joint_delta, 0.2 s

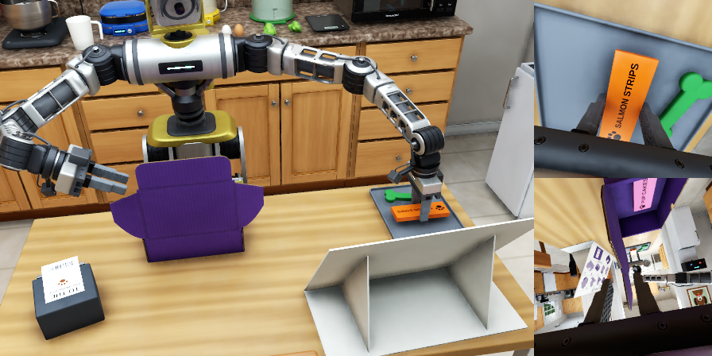R joints 71 44 -54 76 -54 78 -62, 526 -132 240, -1 88 -47, -100 -1 0, 30. L joints 81 63 -95 49 -89 77 -104, 470 581 30, 0 7 -100, -100 1 0, 47. Torso joints 388. Base. Camera 1408 75 840, -81 10 -57, 13 99 -3

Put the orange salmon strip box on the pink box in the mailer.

L542516507529483545512498 B500500500
